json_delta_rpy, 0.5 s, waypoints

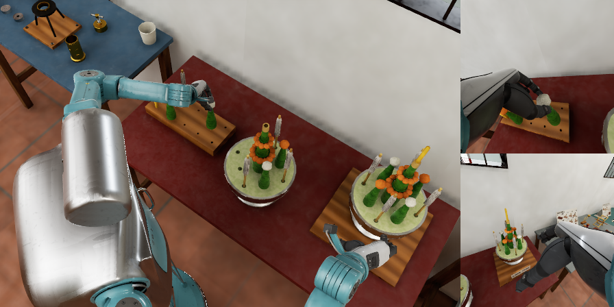R 574 -236 552, 17 55 -82, 96 -29 0, 96, tips 15 -12 123, 21 106 124, 4 106 125. L 419 452 280, 31 -11 -94, -34 -94 -1, 12, tips 20 -26 125, 21 -66 126, 5 -40 64. Camera 165 -466 1533, 18 48 -86, 94 -33 1

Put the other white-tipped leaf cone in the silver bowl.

{"right": {"position": {"x": -0.2, "y": 0.0, "z": 0.1}, "thumb": {"thumb_x": -0.1, "thumb_y": 0.0, "thumb_z": 0.0}}, "left": {"position": {"x": 82.1, "y": -88.6, "z": 64.8}, "rotation": {"roll": -0.5, "pitch": -0.2, "yaw": -33.4}, "grip": 0.00, "thumb": {"thumb_x": 0.4, "thumb_y": -13.3, "thumb_z": -2.9}, "index": {"index_x": -0.5, "index_y": 11.2, "index_z": -3.0}, "middle": {"middle_x": 0.0, "middle_y": 0.0, "middle_z": -0.1}}}
